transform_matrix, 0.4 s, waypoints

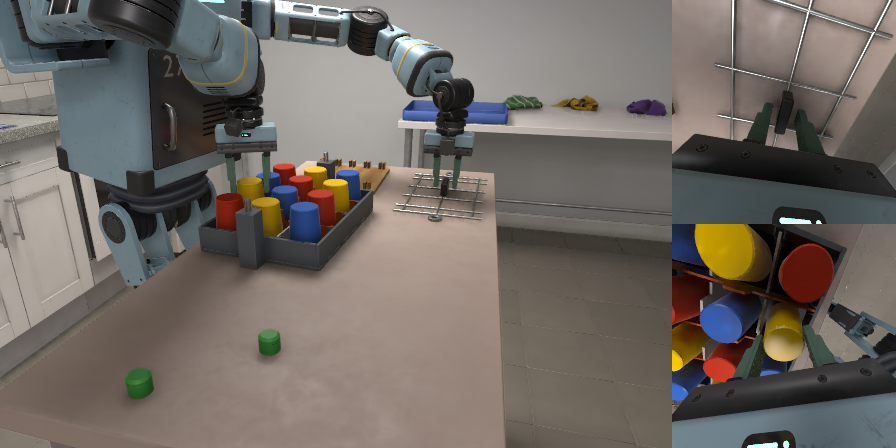R 258 -81 95, 0 0 -100, -82 -58 0, 53. L 550 311 33, -1 0 -100, 99 14 -1, 33. Base. Camera 817 -834 386, -41 83 -37, 90 44 -1
right matrix: 0.579 -0.816 0.001 0.258 -0.816 -0.579 -0.003 -0.081 0.003 0.001 -1.000 0.095; gripper: 0.053
left matrix: -0.144 0.990 -0.007 0.550 0.990 0.144 0.002 0.311 0.003 -0.007 -1.000 0.033; gripper: 0.033
base: 0.000 0.000 0.000

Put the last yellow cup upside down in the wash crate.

right matrix: 0.579 -0.816 0.002 0.258 -0.816 -0.579 -0.002 -0.081 0.003 0.000 -1.000 0.084; gripper: 0.049
left matrix: -0.143 0.990 0.002 0.550 0.990 0.143 0.001 0.312 0.001 0.002 -1.000 0.021
